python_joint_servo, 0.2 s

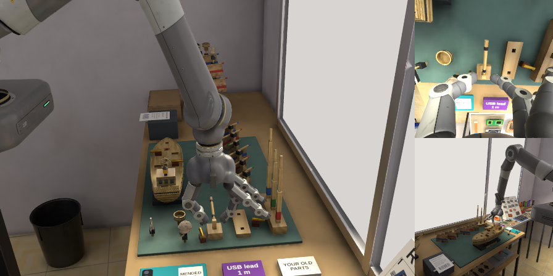R joints -17 52 -22 108 35 30 -50, 571 -15 65, 2 0 -100, 99 11 2, 26, tips 0 -26 176, 30 125 157, 0 24 178, -30 122 159. Torso joints 845. Base. Camera 598 -830 668, -4 90 -43, 100 3 -3
arm.servo_j([-0.289, 0.916, -0.382, 1.890, 0.605, 0.527, -0.874])
arm.gripper.move(0.026)
arm.move_thumb(0.000, -0.026, 0.176)
arm.move_index(0.030, 0.125, 0.157)
arm.move_middle(0.000, 0.024, 0.178)
arm.move_ring(-0.030, 0.122, 0.159)
torso.move(0.845)
base.move(0.000, 0.000, 0.000)

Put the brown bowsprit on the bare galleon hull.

arm.servo_j([-0.280, 0.925, -0.371, 1.888, 0.616, 0.512, -0.878])
arm.gripper.move(0.027)
arm.move_index(0.030, 0.124, 0.157)
arm.move_middle(0.000, 0.024, 0.177)
arm.move_ring(-0.030, 0.126, 0.156)
